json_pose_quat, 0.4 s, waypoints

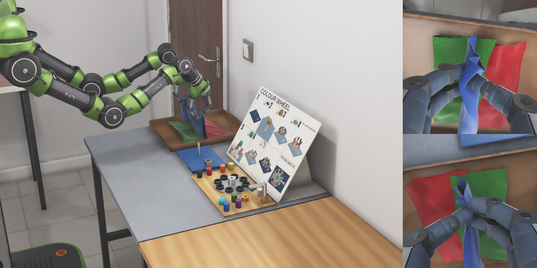R 760 -94 117, 1 1 -100, -100 4 -1, 0, tips 0 -5 142, 12 7 144, -12 7 144. L 759 94 117, 0 0 -100, 100 5 0, 0, tips 0 5 142, 12 -7 145, -12 -6 144. Base. Camera 20 -2094 972, 32 86 -40, 93 -36 -2
{"right": {"position": [0.760, -0.094, 0.117], "rotation": [0.004, -0.691, 0.722, 0.000], "gripper": 0.000, "thumb": [0.000, -0.005, 0.142], "index": [0.012, 0.007, 0.144], "middle": [-0.012, 0.007, 0.144]}, "left": {"position": [0.759, 0.094, 0.117], "rotation": [0.000, 0.691, 0.723, 0.000], "gripper": 0.000, "thumb": [0.000, 0.005, 0.142], "index": [0.012, -0.007, 0.145], "middle": [-0.012, -0.006, 0.144]}, "base": [0.000, 0.000, 0.000]}

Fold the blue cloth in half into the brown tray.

{"right": {"position": [0.760, -0.093, 0.117], "thumb": [0.000, 0.006, 0.136], "index": [0.012, -0.002, 0.141], "middle": [-0.012, -0.002, 0.140]}, "left": {"position": [0.769, 0.094, 0.112], "thumb": [0.000, -0.011, 0.133], "index": [0.012, 0.007, 0.138], "middle": [-0.012, 0.007, 0.137]}}
